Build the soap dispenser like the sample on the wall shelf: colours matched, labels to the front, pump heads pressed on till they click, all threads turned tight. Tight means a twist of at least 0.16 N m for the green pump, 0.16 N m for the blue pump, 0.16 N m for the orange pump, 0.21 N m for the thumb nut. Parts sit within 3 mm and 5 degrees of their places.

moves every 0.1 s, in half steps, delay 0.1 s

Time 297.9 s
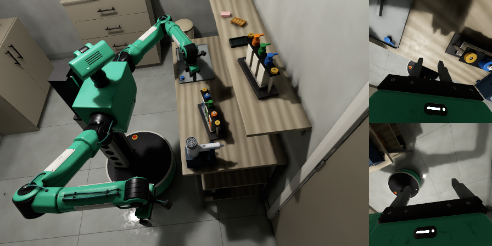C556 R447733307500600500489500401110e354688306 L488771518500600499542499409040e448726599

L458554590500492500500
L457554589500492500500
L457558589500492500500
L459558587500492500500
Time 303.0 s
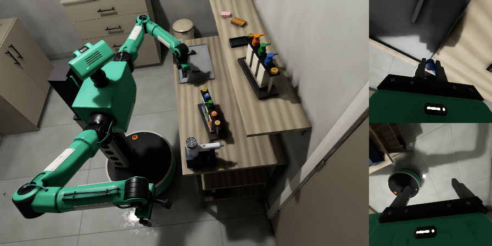C556 R447733307500600499489499401110e355688306 L474795549501600500541500409025e411733616

L544444413500534497500
L541448413499534498500
L543446411500536500500
L543446411500534500500e599474439
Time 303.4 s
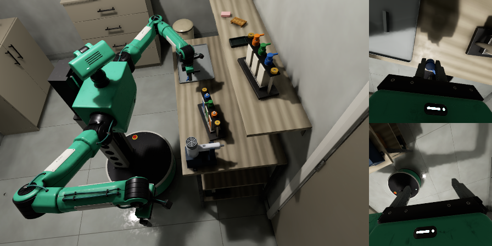C556 R447733307500600499489499401110e355688306 L483785532501600500519500402025e434730608

L543446411500534497500
L543446411500534497500
L544448413499534498500
L544446413499536498500
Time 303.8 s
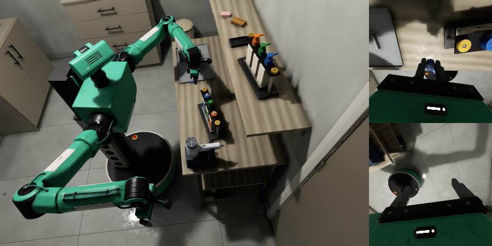C556 R447733307500600499489499401110e355688306 L494772510502600501489501401025e455725593

L543446414500534497500
L541448415500534497500e559468417
L538452422499530498500e550472421
L533460436499524498500e538478432
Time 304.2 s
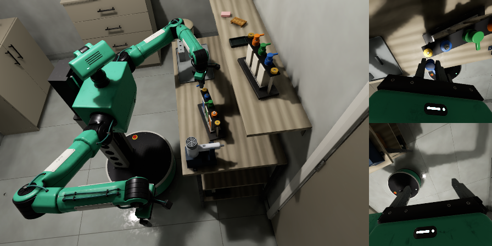C556 R447733307500600499489499401110e354688306 L504760490502600501463501407025e469719575

L524472457500518500500
L511482478500512500500
L504490492
hold
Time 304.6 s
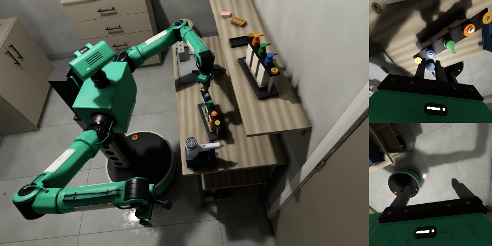C556 R447733307500600500489500401110e354689306 L510754479502600500450501414025e475715564

L498500501
hold
hold
hold
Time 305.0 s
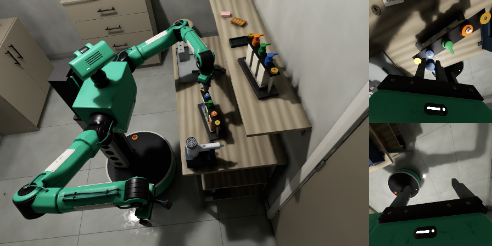C556 R447733307500600500489500401110e354689306 L510753479502600500449501414025e476715563

L496498505
L497498507
hold
hold
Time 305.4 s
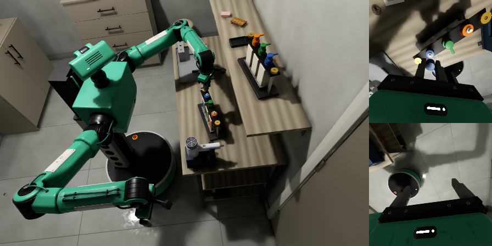C556 R447733307500600500489500401110e354689306 L510753479502600500449501414025e475715564

hold
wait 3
L500520503
L500538503501498502500
L500544503502498503500
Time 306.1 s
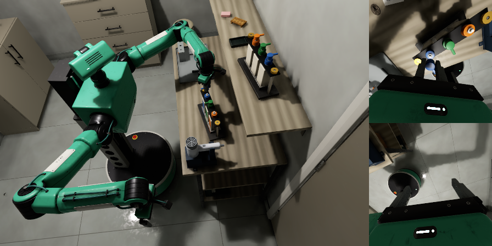C556 R447733307500600500489500401110e354689306 L510757479502600500449501414025e475716564

L500538503501500504500
L500532503
L500524503
L497522502
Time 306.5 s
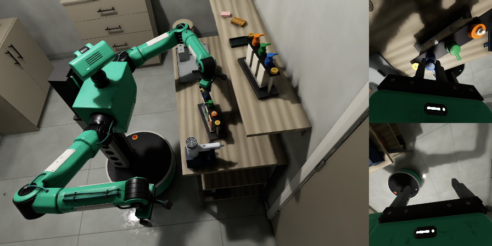C556 R447733307500600500489500401110e354689306 L511765479499600501450501414025e476720564

L497522502
L497528502
L497534502
L497528502
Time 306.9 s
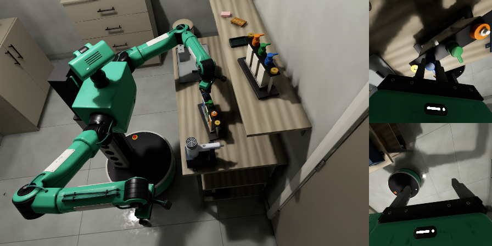C556 R447733307500600500489500401110e354689306 L511767479500600501450501413025e476722564

hold
hold
L497524502
L497512502
L497500502
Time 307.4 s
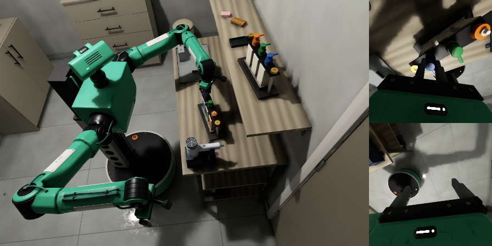C556 R447733307500600500489500401110e355689306 L511767479500600501450501413025e476722564

L497496502
hold
hold
hold
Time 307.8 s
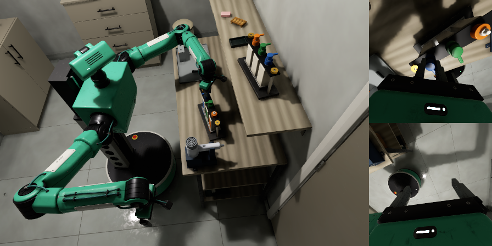C556 R447733307500600500489500401110e354689306 L510767479500600501450501413025e476722564

hold
L498496501500500500509
hold
hold
hold
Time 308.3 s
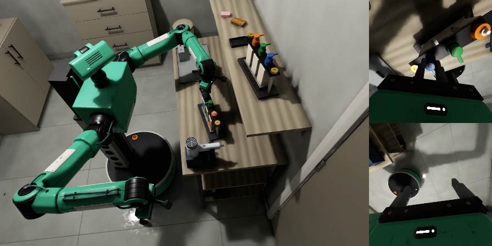C556 R447733307500600500489500401110e354689306 L510767479499600501450501413025e476722564

L500494503500500500509
L500492503
hold
hold
L497496502
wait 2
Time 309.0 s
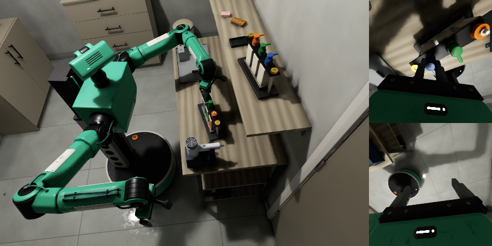C556 R447733307500600500489500401110e354689306 L510767479499600501450501413025e476722564

L498498501
L498502501500500500515
hold
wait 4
L497480502e499482498
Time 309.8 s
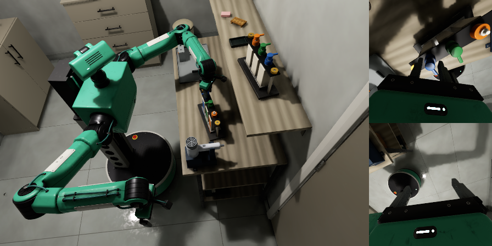C556 R447733307500600500489500401110e354689306 L510767479499600501450501413040e476722564

L493460507498498501500e497476500
L473448524494490512500
L447450547487480524500
L429456566482472534500
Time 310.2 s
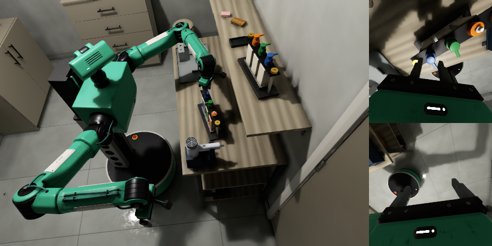C556 R447733306500600500489500401110e354688306 L509762480498600500451499413040e475719566

L416462576481468543500
L411462579483466549500
L416462578485466549497e431514580
L430470578494466543500e432506570
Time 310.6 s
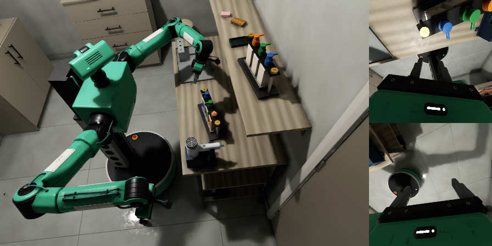C556 R447733307500600500489500401110e354689306 L491751497469593482479475406040e463722584

L445478582502464538500
L466494584513462530500
L488506584523458523500
L514520583532454512500
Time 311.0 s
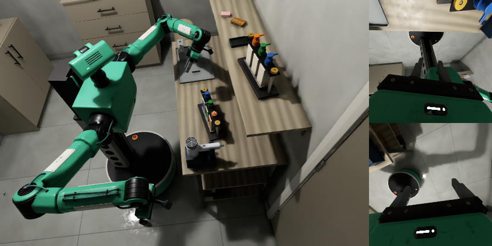C556 R447733307500600500489500401110e354689306 L479747514451583471513474404037e448724598

L535532585540450501500
L555544589548444491500
L566550588550440485500e481490511
L569550588548436481500e482492510
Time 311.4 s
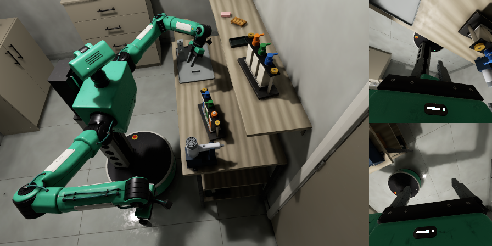C556 R447733307500600500489500401110e355689306 L485752531457587476545498411037e440725604

L567550592546432478500
L556550595541430479500
L544548598536428482500
L529546601534424486500
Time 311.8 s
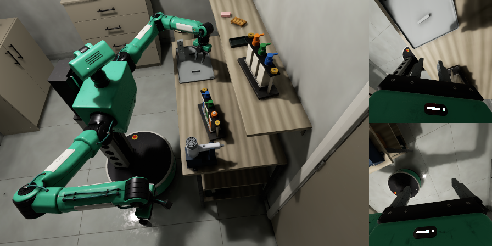C556 R447733307500600500489500401110e354689306 L501765553479598494587515452037e435725607

L517544605532420490500
L503542605527420493500
L489540607527420496497
L481540609526418499496
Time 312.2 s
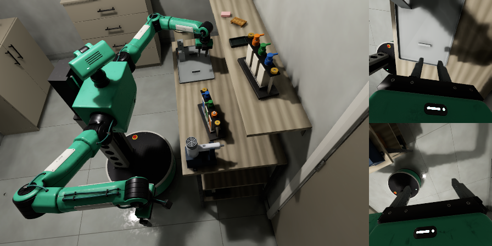C556 R447733307500600500489500401110e354689306 L505775576486599507598513514037e429727610

L477538606526420499500
L470538601524424503500e476504507
L465536593522428507500e485502506
L457534586519432513500e492506503
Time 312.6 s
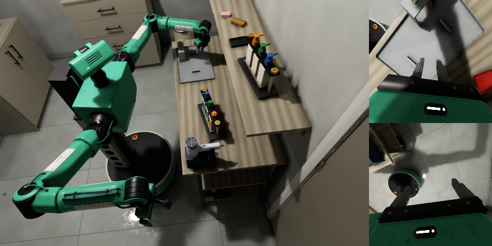C556 R447733307500600499489500401110e355688306 L500784599478596515572505569033e422730613

L449534574514440520500e500508500
L442534567509446528503e503508498
L436532559506450533500e512508496
L433530551505454535500
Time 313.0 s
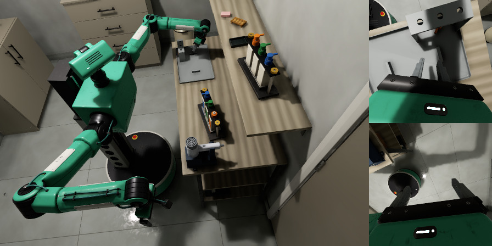C556 R447733307500600499489500401110e355688306 L489792616457590510531504595036e421731613

L434528546506458540500e526504492
Re503498500 L441524541505464538500e539488485
Re504498502 L448518537504470534500e543476482
L462508526504480524500e537482484
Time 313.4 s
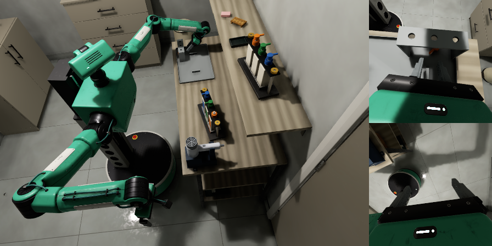C556 R447733307500600499489499401110e354688306 L475799627432573495497504600036e426731611

L474504518504486517500e527490486
L485502510e517496493
hold
L497498500500500500500
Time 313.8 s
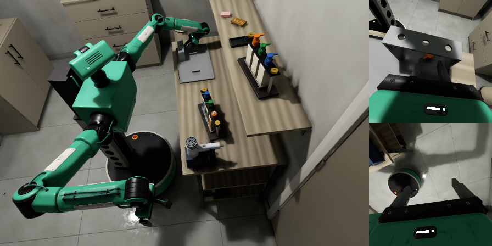C556 R447733307500600499489499401110e354688307 L470801631424564488485501599036e431728609

hold
hold
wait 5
L499498496
hold
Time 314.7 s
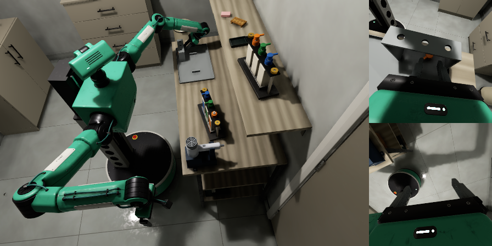C556 R447733307500600499489499401110e355688306 L470801631424564488485501599036e431728609

hold
hold
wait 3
L484508494502500499496
L470516492e467512516
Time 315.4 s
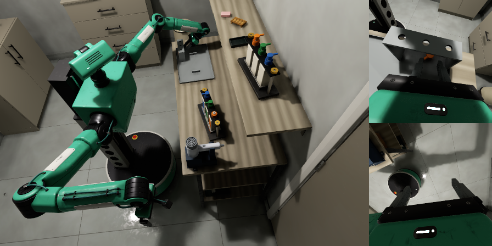C556 R447733307500600499489499401110e355688306 L470801631424564488485500599036e431728609

L468516493
L472516495
L478516496
L479516498
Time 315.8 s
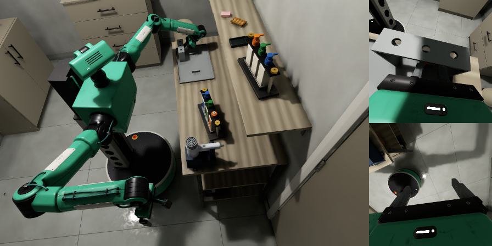C556 R447733307500600499489499401110e355688307 L464805629424565489485500599032e425730612

L479514495
L478514496
L481514501501500502491
hold
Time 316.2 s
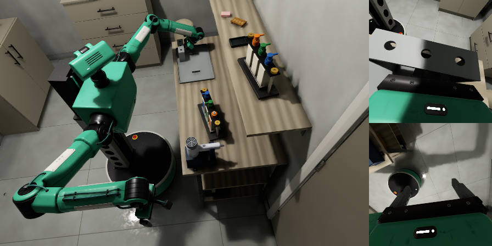C556 R447733307500600500489500401110e355688307 L460808628424564488485500599033e421731613

L500498500500502500491
hold
hold
hold
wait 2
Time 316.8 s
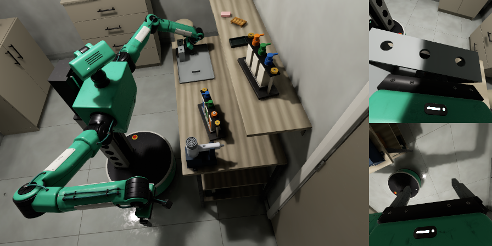C556 R447733307500600499489499401110e355688307 L459809629424564489486500599024e421731613

L511488502
L526478502500500497500
L541470489497506492500
L557466473494514487500
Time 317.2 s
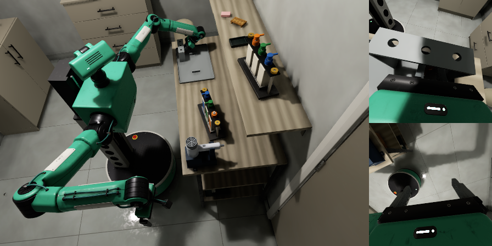C556 R447733307500600499489499401110e355688307 L463806629425565489486500599024e423731613

L570468446490526478500
L575476426485536469500
L573476415486540466500
L567474414490542468500
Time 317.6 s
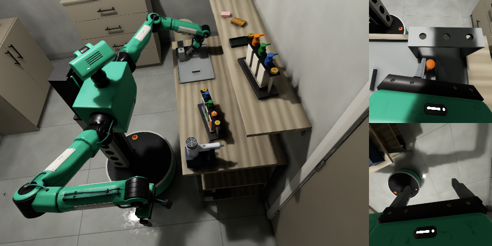C556 R447733307500600499489499401110e355688307 L479800616437577499509509599024e426728611

L558468411492544471500e511480495
L545464410496546476500e513478494
L529458409499548481500
L515454409502548486500
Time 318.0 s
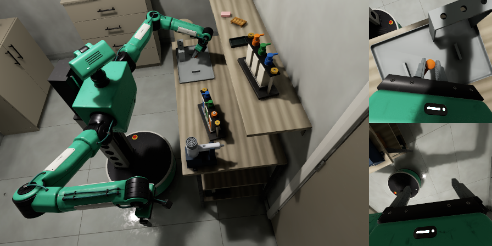C556 R447733307500600499489499401110e355688307 L490794599454588512541509591024e427724611

L504446407508550490500
L497444405511550492500
L494442404512550496500e536464478
L494444407514548500500e547458470
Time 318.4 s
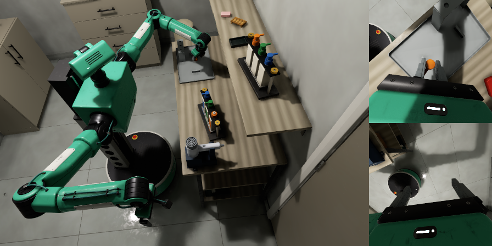C556 R447733307500600499489499401110e354688306 L492781575473590534576498566024e430720609

L495444406514546500500
L499448403513546501500
L499452401512544504500e566446441
L501454397512542504500e567428429
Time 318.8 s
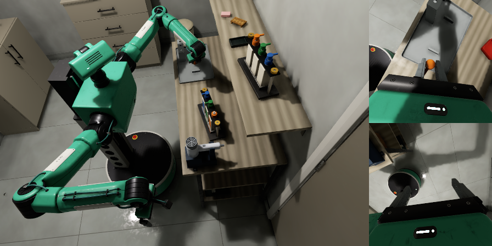C556 R447733307500600499489499401110e355688307 L492769554488585551594492534024e441712601

L504458394511540502500e563414415
L506462393508540501500e558420406
L508464392507538503500e553432402
L511468393507536503500e548432394
